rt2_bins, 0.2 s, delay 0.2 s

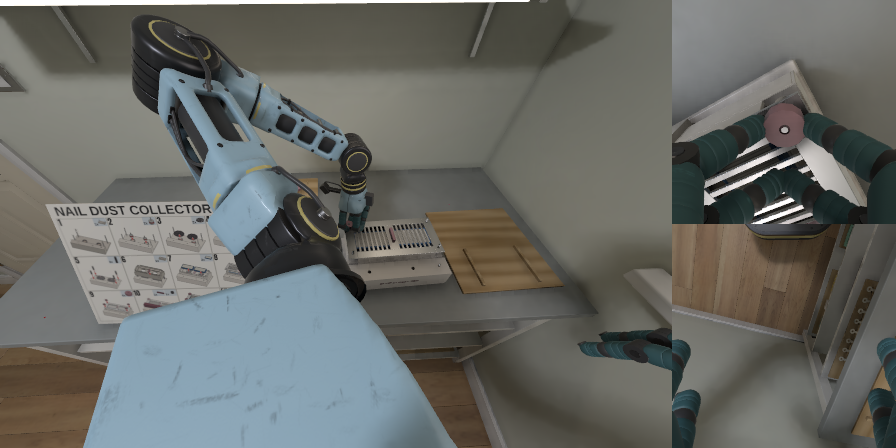R 411 -22 274, 0 0 -100, 0 100 0, 112, tips 19 -66 131, 19 66 131, -19 66 131, -19 -66 131. L 252 453 100, 7 -6 -100, 67 74 0, 18, tips 20 17 130, 19 -17 131, -19 -5 126, -19 5 126. Base. Head 72 49. Camera 77 76 578, 20 63 -75, 95 -30 0

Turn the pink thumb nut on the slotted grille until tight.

0 128 128 128 128 128 128 0 128 128 128 128 128 128 128 128 128 128 128 128 128 128 128 128 128 128 252 128 128 128 128 128 128 128 128 128 128 128 128 128 128 128 128 128
